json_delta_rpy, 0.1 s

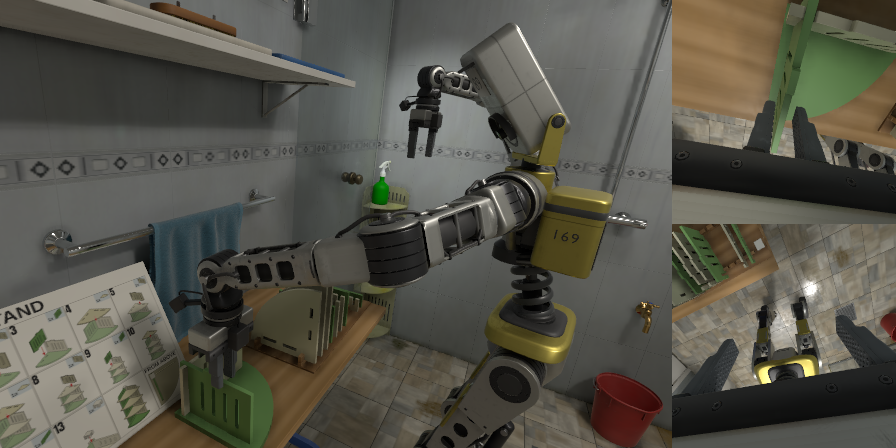R 348 -77 520, 0 0 -100, 0 -100 0, 110. L 361 597 135, 1 -1 -100, 21 -98 1, 21. Base. Camera -108 928 602, 57 -77 -28, -79 -61 8

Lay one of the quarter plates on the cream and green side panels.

{"left": {"position": {"x": 2.6, "y": -12.6, "z": 21.0}, "rotation": {"roll": 0.8, "pitch": -0.3, "yaw": 0.0}}}
